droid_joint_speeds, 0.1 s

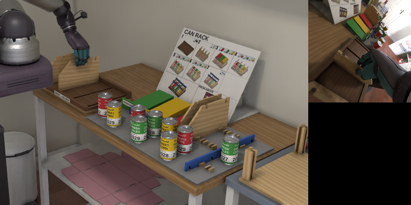R joints -81 70 -59 88 30 63 103, 454 258 949, 1 9 -100, 15 -98 -8, 2, tips 15 37 124, 21 56 124, 3 54 122, -12 56 122, -28 67 109. Torso joints 795. Base. Camera -618 -1530 1662, 59 71 -39, 78 -63 4

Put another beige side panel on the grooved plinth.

[0.00, 0.00, 0.00, 0.00, 0.00, 0.00, 0.00, 1.00, 0.000, 0.000, 0.000, 0.000, 0.000, 0.000, 0.000, 0.000, 0.000, 0.000, 0.000, 0.000, 0.000, 0.000, 0.000, 0.000, 0.000, 0.000, 0.00]
